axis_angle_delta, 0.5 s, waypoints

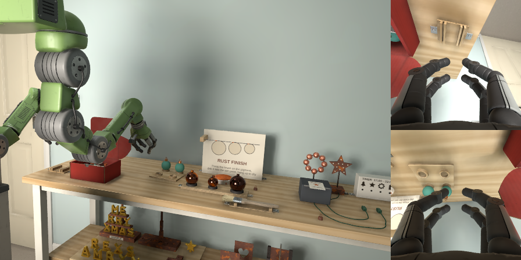R 625 -207 153, 56 -2 -83, 5 100 1, 23, tips 19 -20 147, 18 19 146, -18 19 146, -18 -20 146. L 532 250 164, 49 8 -87, -17 99 0, 21, tips 18 19 147, 18 -19 146, -18 -19 147, -18 19 147. Base. Camera -642 -819 477, 95 28 -16, 29 -96 5

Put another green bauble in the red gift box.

right position: 13.4 -5.2 -1.4; rotation: -0.04 0.87 -0.50 4.9; gripper: 2.3; thumb: 0.0 0.0 0.0; index: 0.0 0.1 0.0; middle: 0.0 0.0 0.0; ring: 0.0 0.1 0.0
left position: 0.0 0.0 0.0; rotation: -0.71 0.70 0.10 0.1; gripper: 2.1; index: 0.0 0.0 0.0; middle: 0.0 0.0 0.0; ring: 0.0 0.0 0.0
